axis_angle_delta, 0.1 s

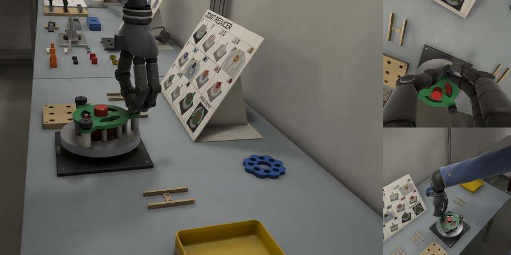R 558 -503 118, -1 0 -100, 4 -100 0, 15, tips 0 -21 176, 15 17 178, -15 17 178. Base. Camera 141 -1259 450, 56 72 -41, 81 -58 8

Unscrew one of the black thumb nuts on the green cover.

position: -0.1 -0.1 -0.1; rotation: 0.01 -0.01 1.00 23.5; gripper: 0.1; thumb: 0.0 0.8 -0.3; index: 0.0 -0.6 -0.2; middle: 0.0 -0.6 -0.2
base: 0.0 0.0 0.0
